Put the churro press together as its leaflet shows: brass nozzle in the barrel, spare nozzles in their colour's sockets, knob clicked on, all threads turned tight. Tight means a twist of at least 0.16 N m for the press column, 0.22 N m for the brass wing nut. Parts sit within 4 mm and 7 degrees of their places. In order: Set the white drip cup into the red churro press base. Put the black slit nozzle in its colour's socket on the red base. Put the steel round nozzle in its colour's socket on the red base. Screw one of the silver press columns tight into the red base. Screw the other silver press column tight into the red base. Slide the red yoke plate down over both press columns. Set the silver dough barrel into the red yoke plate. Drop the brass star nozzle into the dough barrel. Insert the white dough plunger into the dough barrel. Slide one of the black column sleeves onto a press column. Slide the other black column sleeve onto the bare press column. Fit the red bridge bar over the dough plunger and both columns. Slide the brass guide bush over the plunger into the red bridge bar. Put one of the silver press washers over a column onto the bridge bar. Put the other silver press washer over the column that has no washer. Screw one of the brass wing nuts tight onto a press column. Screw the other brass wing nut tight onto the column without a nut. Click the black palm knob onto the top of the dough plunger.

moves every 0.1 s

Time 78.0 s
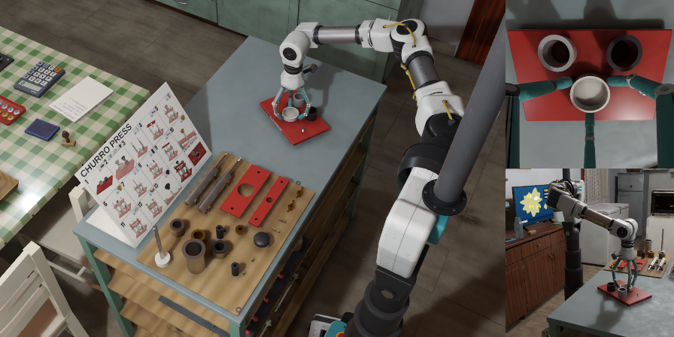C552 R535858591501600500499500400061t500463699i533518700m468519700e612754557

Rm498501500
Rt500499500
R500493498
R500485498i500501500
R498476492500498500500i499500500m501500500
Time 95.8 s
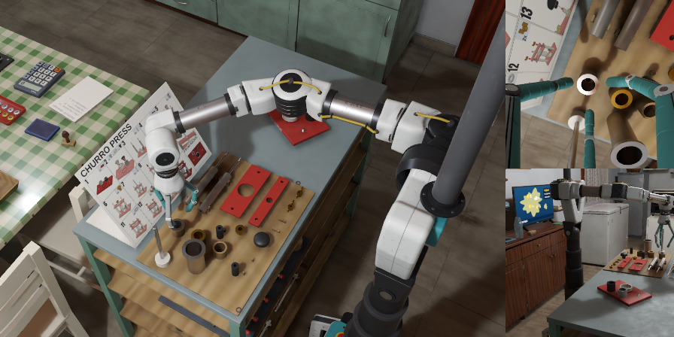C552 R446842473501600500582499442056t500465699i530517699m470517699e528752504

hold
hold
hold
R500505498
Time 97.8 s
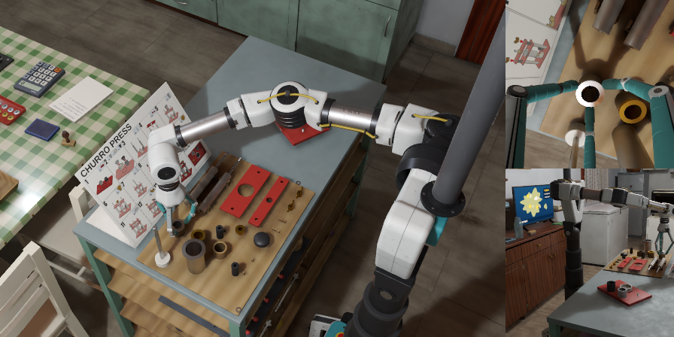C552 R446854473500600500582500442040t500475700i524514699m477513699e528759501

Rt500504499i496497499m504497499
Rt500510497i487493496m511493496
Rt500513496i484492495m513492495
Rm513492496
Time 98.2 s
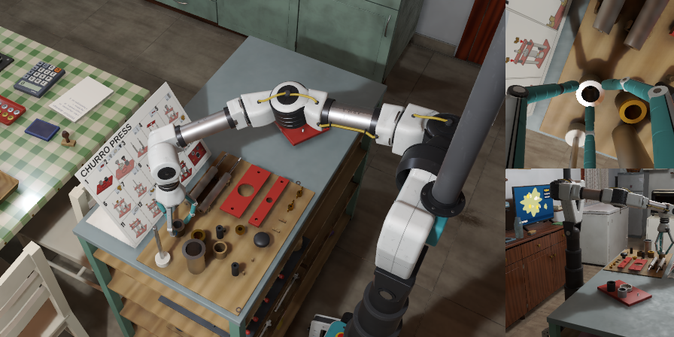C552 R446854473500600500582500442037t500476699i523513699m478513699e528759501

Rt500511497
Ri485491495m514491495
Rt500513497i483489495m517490495
Rt500514496i481488494m519489494
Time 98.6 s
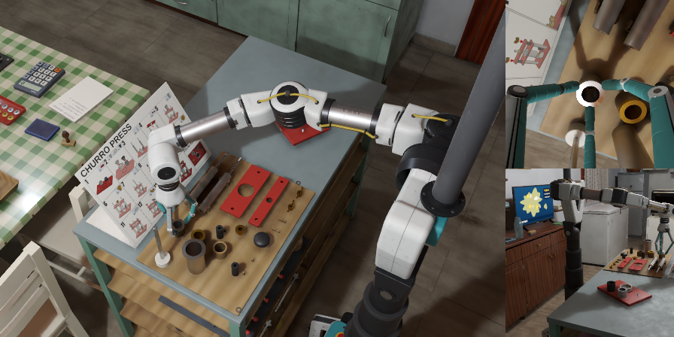C552 R446854473500600500582500442037t500476699i522513699m479513699e528759501

Rt500515496i480488493m520488493
R501494499m519488493
R501486499
R501475499
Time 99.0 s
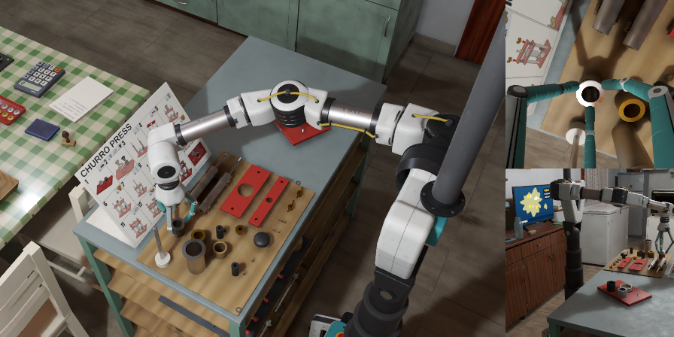C552 R446852473500600500582500442036t500477699i522513699m479513699e528759502

R502468500500499500500
R509467509500498500500
R519472524500497500500
R530480539500496500500
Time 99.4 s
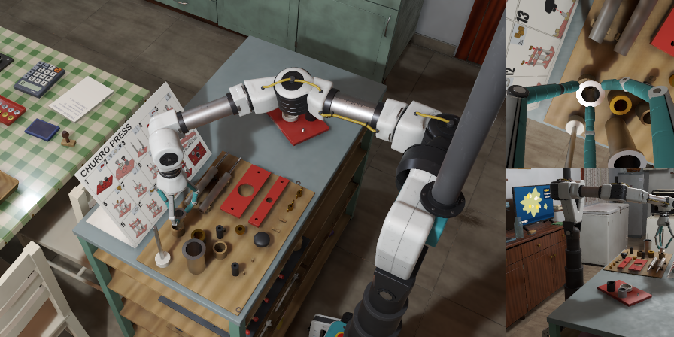C552 R449843477500600500583500444036t500477699i522513699m479513699e530753507

R537488550500495499500
R541493555500495499500
R542496557500494499500e540490549
R543497557500494500500
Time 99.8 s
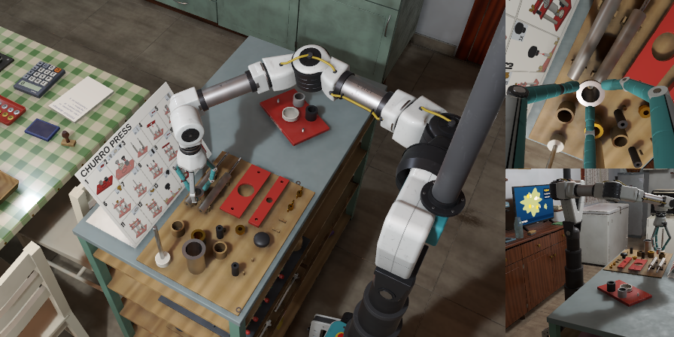C552 R462841495500600500586500449036t500477699i522513699m479513699e542749524

R543497557500494500500
R543498556500495499500
R543497557500495499500
R543497557500495499500
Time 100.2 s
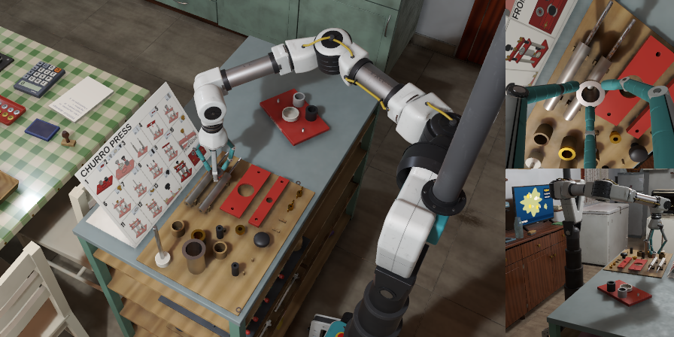C552 R476840514500600500589500455036t500477699i522513699m479513699e557746538

R543497557500495499500
R543497557500495499500
R542497556500495499500
R542497557500495499500
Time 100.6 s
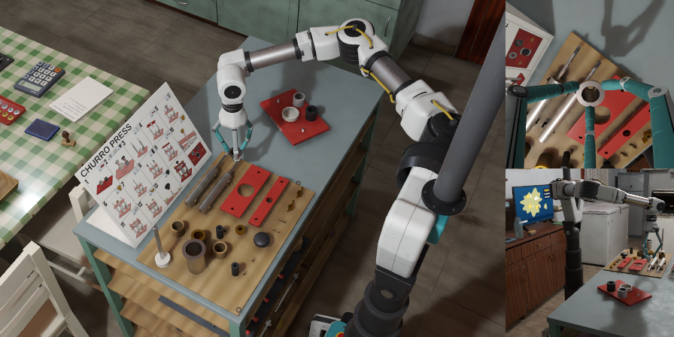C552 R490840533500600500592499460036t500477699i522513699m479513699e573746548

R542497557500494500500
R543497557501494500500
R543497557501494500500
R543497556501495499500
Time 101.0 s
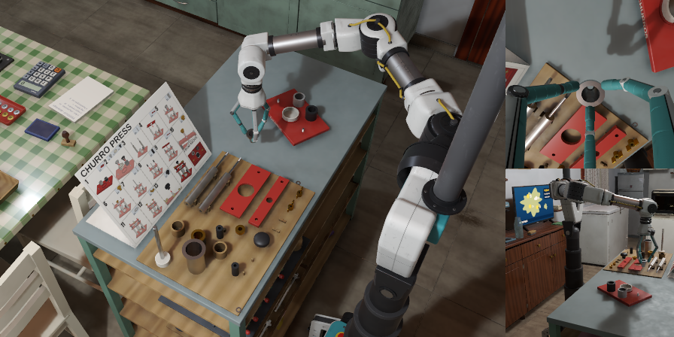C552 R504839552500600500594500466036t500477699i522513699m479513699e589746554

R543497557500495499500
R543497557500495499500
R543497557500495500500
R542497557501495500500e534499505
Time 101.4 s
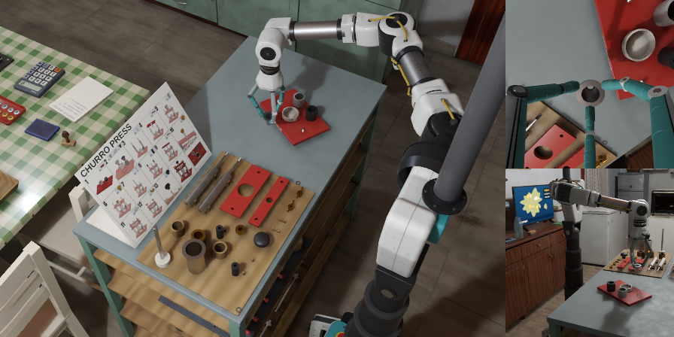C552 R518839571501600500596499471036t500477699i522513699m479513699e602747557

R542497556501495500500e531499503
R542496557501495500500e526499501
R542496557500495500500e523501501
R542497556500495500500
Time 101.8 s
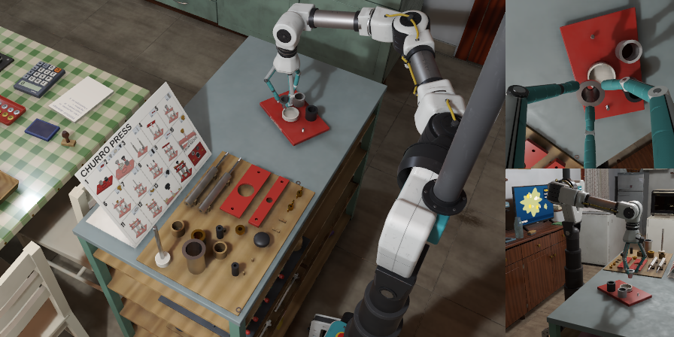C552 R531838590501600500597499477036t500477699i522513699m479513699e612747557

R541498554500495500500i479489493m519487493
R535503545501495499500
R526512533
R515515519t500512497i483490495m516490495
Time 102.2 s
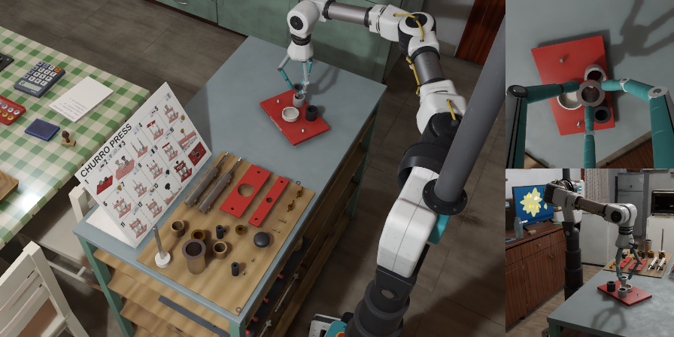C552 R542841605501600500598499482036t500476699i522513699m478512699e616748558

R507511508501499500500t500509498i486492496m513492496
hold
R501499499t500510498
hold
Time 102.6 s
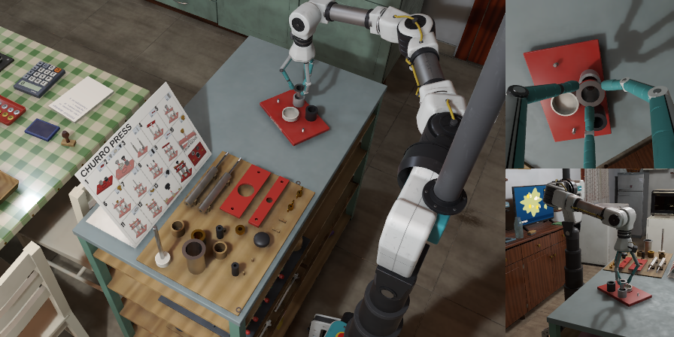C552 R543843606501600500598499482037t500476699i522513699m478512699e616749558

hold
R500498498
hold
hold
R500498497
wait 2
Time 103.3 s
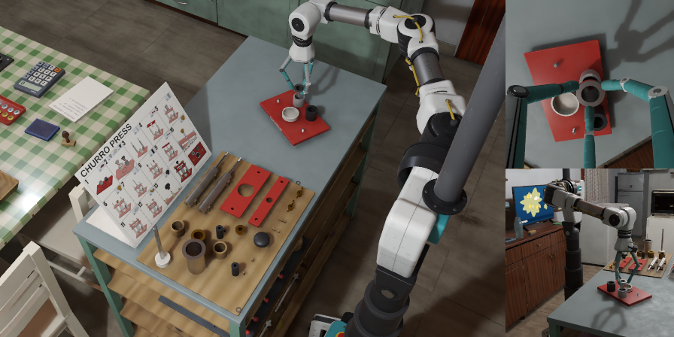C552 R543843606501600500598499482037t500476699i522513699m478512699e616749558

hold
R501501499499500501500i487491496m514493496
R502504499
R502506499
